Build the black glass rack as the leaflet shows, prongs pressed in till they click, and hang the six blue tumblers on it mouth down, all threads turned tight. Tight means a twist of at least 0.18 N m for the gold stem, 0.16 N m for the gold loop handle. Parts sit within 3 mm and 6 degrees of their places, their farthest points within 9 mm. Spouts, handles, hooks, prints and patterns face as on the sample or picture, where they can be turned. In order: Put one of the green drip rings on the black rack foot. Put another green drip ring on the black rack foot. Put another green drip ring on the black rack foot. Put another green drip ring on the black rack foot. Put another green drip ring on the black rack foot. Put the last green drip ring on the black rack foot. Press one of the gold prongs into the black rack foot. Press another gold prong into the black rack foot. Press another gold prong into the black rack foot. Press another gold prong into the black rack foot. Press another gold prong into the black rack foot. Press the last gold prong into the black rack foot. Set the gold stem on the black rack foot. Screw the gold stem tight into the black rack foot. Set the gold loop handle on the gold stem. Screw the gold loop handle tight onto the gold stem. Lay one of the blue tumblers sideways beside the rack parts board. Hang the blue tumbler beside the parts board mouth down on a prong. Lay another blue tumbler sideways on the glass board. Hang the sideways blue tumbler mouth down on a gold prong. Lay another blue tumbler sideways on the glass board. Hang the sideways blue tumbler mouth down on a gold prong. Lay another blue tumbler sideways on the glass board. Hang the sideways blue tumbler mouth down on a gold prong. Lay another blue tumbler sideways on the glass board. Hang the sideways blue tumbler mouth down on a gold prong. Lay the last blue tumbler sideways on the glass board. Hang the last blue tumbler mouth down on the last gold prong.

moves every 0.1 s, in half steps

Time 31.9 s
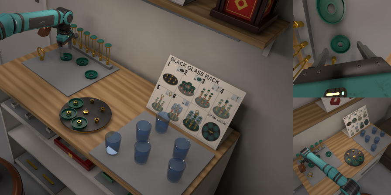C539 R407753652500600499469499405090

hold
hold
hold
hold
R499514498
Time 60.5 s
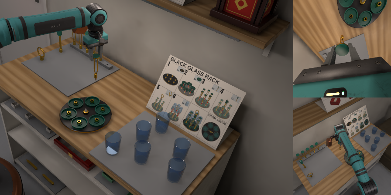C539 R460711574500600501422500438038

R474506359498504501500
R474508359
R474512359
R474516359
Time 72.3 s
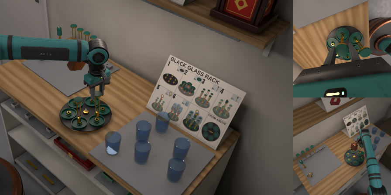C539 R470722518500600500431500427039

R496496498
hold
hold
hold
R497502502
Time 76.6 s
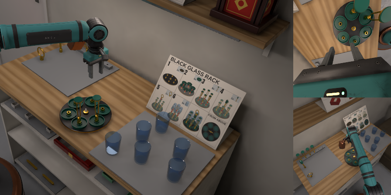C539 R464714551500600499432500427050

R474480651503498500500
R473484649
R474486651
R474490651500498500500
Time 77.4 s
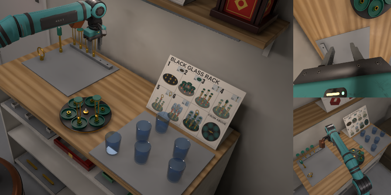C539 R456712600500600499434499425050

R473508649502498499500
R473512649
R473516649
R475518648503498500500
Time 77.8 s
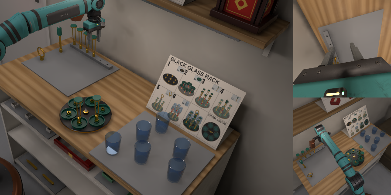C539 R453714624500600499434500425050

R475520648
R475520648
R474520643500498500500
R479524623
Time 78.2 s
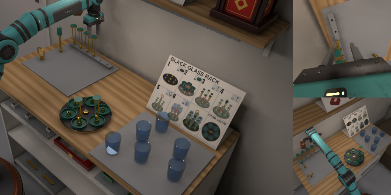C539 R449718648500600500435500424050

R483526593
R488518555502498499500
hold
hold
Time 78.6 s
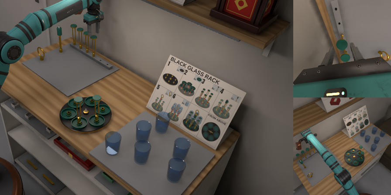C539 R447721658500600500436500423050

hold
hold
R499516498
R499534498
R499546498
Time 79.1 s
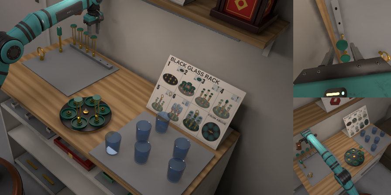C539 R447723658500600500436500423050

R497546500
R497530500
hold
hold
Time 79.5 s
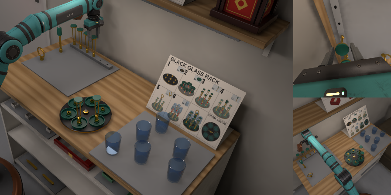C539 R447730658500600500436500423050

hold
hold
R497498500500500500460
R497498500500500500460
R497498500500500500460
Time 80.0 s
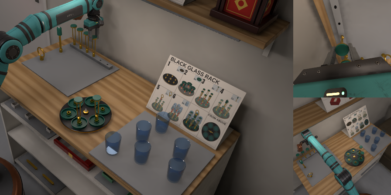C539 R447730658500600500436500423039

R497498500500500500490
R497480500500500500490
R497448500500500500490
R496424481
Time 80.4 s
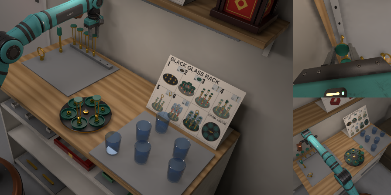C539 R447726658500600500436500423039

R493418449500502500500
R489438412
R485462381
R483486365500502500500
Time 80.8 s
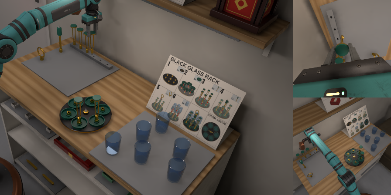C539 R446717645500600500435500424039

R484498357
R483500355
R485500354500502500500
R483500355
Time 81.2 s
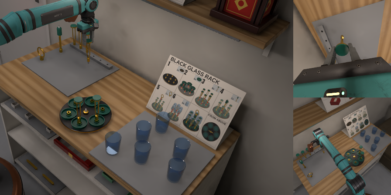C539 R444717621500600501435501424039

R482500353
R482502353498502501500
R482500353
R483502355497504500500
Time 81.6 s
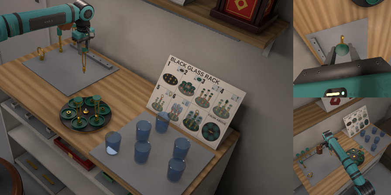C539 R442718598500600501434500425039

R483500355
R483500355
R483500355500502500500
R483502355
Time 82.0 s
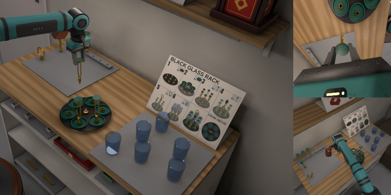C539 R440719574500600500433500426039

R483502355
R482500353
R482500353499502498500
R483500355
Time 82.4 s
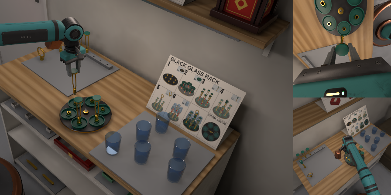C539 R437719551500600501432501426039

R483500355497504500500
R487504367
R488512386
R491514421
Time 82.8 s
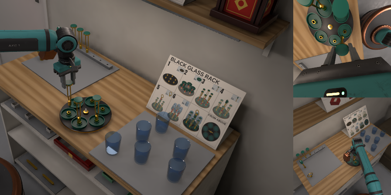C539 R436721530500600500431500427039

R493510456
hold
R498498494500500500500
hold
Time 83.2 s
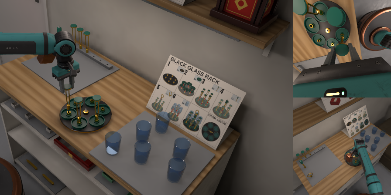C539 R435722526500600500431500427039

R497496500
hold
R497504502
R497510502
R497516502
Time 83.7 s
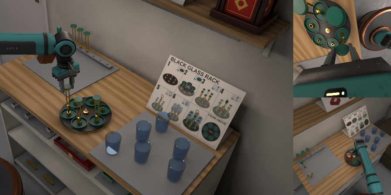C539 R435723526500600500431500427039

R498520501
R497522500
R497520500
R497514500
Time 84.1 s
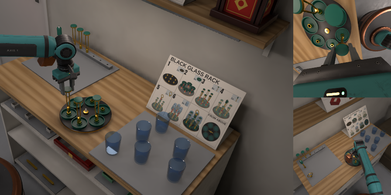C539 R435727527500600500431500427039

hold
hold
hold
R497506500
R497516500
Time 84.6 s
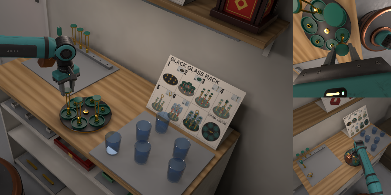C539 R435728527500600500431500427039

R497524500
R499530498
R500530500
hold
R500520500
R500508500
R498500501
R498494501
hold
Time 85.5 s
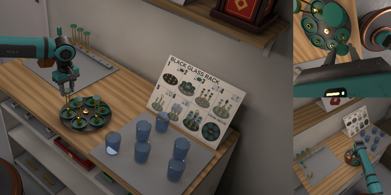C539 R435728526500600500431500427039

hold
hold
R498494501500500500511
hold
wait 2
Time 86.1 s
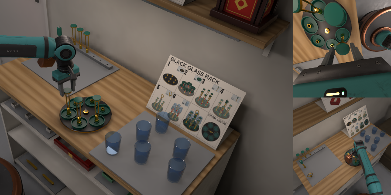C539 R435728527500600500431500427050

R498496497
hold
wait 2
R497464502
R496436512
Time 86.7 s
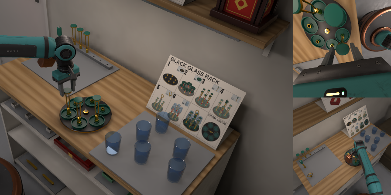C539 R435727527500600500431500427050

R498434553
R499458596
R499484630500498500500
R500494645
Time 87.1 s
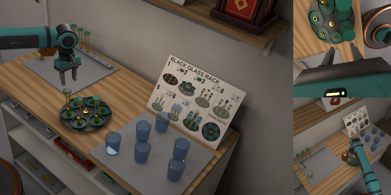C539 R435719539500600500431500427050

R497496649
R499498650
R499498650503498500500
R497500649
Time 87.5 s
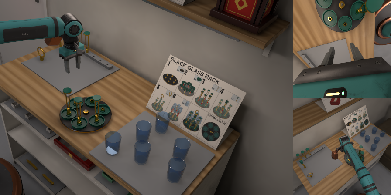C539 R436719563500600499432500427050

R497498649
R499498650500498500500
R499498650
R499500650500496500500
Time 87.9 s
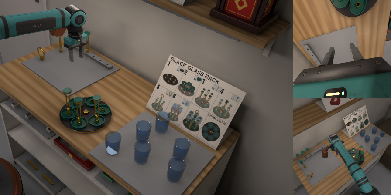C539 R436719587500600499433499426050

R499500650
R499498650
R499498650503498500500
R499498650
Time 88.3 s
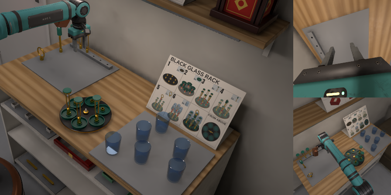C539 R436719612500600499434499425050

R497500649
R497500649502498499500
R497500649
R499498648502498499500
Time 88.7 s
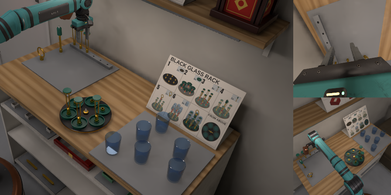C539 R436719636500600500434500425050

R499498648
R500500645500498500500
R498508626500498500500
R498514602
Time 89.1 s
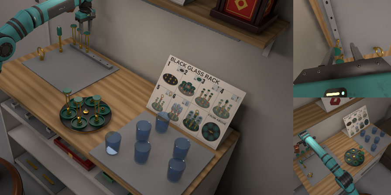C539 R436719660500600499435499424050

R497512561
R496504530
hold
hold
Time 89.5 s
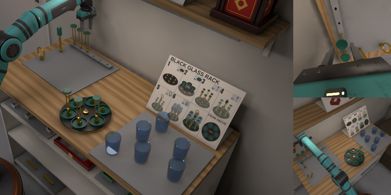C539 R436721668500600500435500424050

hold
R499516498
R500532497
R500546497
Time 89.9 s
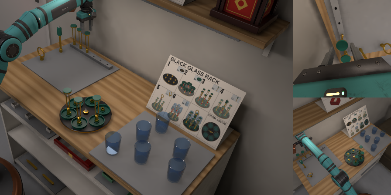C539 R436724668500600500435500424050

R499546498
R499532498
hold
hold
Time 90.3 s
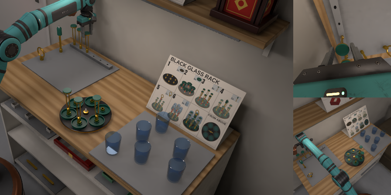C539 R436730668500600500435500424050

hold
hold
R497498500500498500460
R497498500500498500460
R497498500500500500460
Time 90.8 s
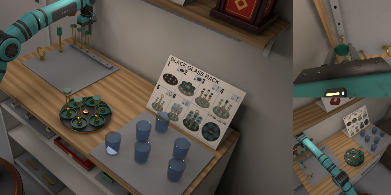C539 R436730668500600500436500423039

R497496500500500500490
R498478497500500500490
R498446497500500500490
R504428478
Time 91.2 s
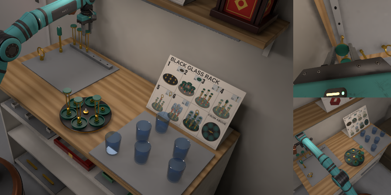C539 R436726668500600500436500423039

R514434441
R527458403502502499500
R533476374
R537490361
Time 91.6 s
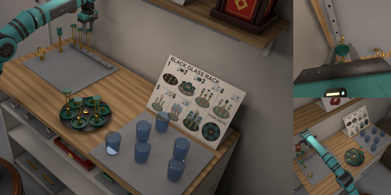C539 R440719653500600501435501424039

R537496359500502500500
R540500359
R539498357
R539498357
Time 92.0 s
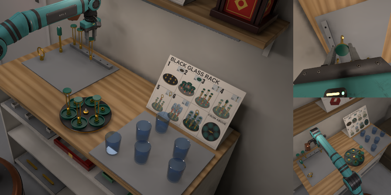C539 R447719630500600501435500424039

R537498359499502498500
R537498359
R538498360499504498500
R539496357
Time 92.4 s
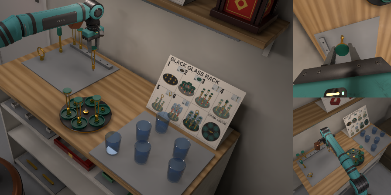C539 R454720607500600501434501425039

R539498357
R537498359498502501500
R538498360
R538498360
